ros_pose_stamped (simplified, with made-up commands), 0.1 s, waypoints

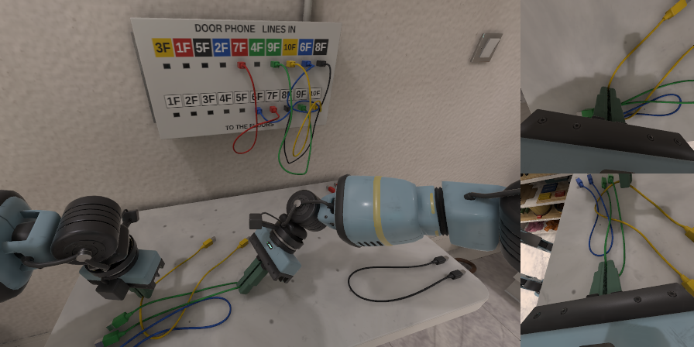R 511 46 769, -34 62 -70, 88 48 0, 3. L 486 244 781, 17 -1 -99, -5 -100 0, 3. Base. Head 2 31. Camera 241 3 1207, 86 3 -51, 3 -100 0
right_pose: {position: {x: 0.5112, y: 0.0457, z: 0.7687}, orientation: {x: -0.469, y: -0.795, z: -0.195, w: 0.331}}
right_gripper: {position: 0.0029}
left_pose: {position: {x: 0.4858, y: 0.2436, z: 0.7811}, orientation: {x: 0.996, y: -0.023, z: 0.084, w: 0.003}}
left_gripper: {position: 0.0027}
base: {forward: 0.0000, left: 0.0000, turn_left: 0.000}
head: {pan: 0.035, tilt: 0.540}

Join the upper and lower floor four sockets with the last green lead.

right_pose: {position: {x: 0.5115, y: 0.0439, z: 0.7679}, orientation: {x: -0.477, y: -0.783, z: -0.206, w: 0.341}}
right_gripper: {position: 0.0000}
left_pose: {position: {x: 0.4859, y: 0.2447, z: 0.7830}, orientation: {x: 0.996, y: -0.023, z: 0.081, w: 0.002}}
left_gripper: {position: 0.0000}
base: {forward: 0.0003, left: -0.0003, turn_left: 0.001}
head: {pan: 0.038, tilt: 0.542}
